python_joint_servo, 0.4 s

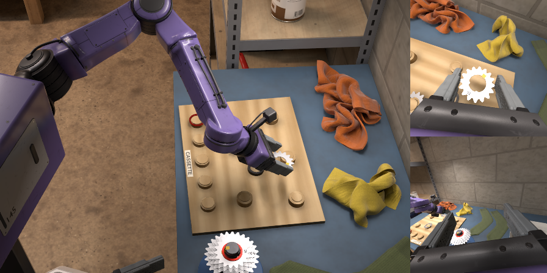R joints 132 88 56 136 -108 -11 -156, 505 -168 356, 73 68 -7, 69 -72 9, 94. L joints 114 52 50 107 26 79 78, 611 331 121, 61 38 -69, 53 -85 0, 67. Torso joints 767. Base. Camera 673 -536 1210, -18 62 -76, 96 28 0
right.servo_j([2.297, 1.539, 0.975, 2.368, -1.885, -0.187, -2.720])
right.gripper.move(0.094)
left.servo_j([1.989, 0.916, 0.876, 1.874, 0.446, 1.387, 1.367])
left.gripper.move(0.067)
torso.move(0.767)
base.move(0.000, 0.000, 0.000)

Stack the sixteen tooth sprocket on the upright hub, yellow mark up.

right.servo_j([2.297, 1.540, 0.975, 2.369, -1.887, -0.188, -2.717])
left.servo_j([2.032, 1.042, 0.885, 1.991, 0.506, 1.116, 1.153])
left.gripper.move(0.057)
